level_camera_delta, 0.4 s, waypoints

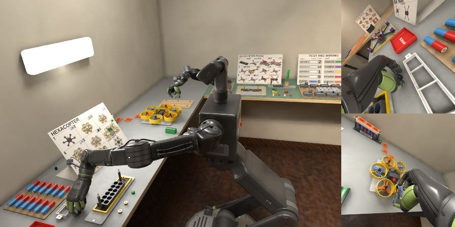R -19 580 1614, -1 100 0, -78 -1 63, 11, tips 17 29 106, 18 65 108, 6 44 74, -10 40 66, -21 39 59. L -448 754 795, -2 100 -7, 35 7 93, 23, tips 15 -28 124, 24 -66 126, 6 -66 125, -10 -40 66, -22 -39 59. Base. Camera 1590, -3 39 92, 100 8 0

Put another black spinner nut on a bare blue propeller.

R500500500500500500499t500500500i499500500m500500499r500500500l500500500 L501501500500500500492t500497500i500506500m500505500r500500499l500500499 B500500500
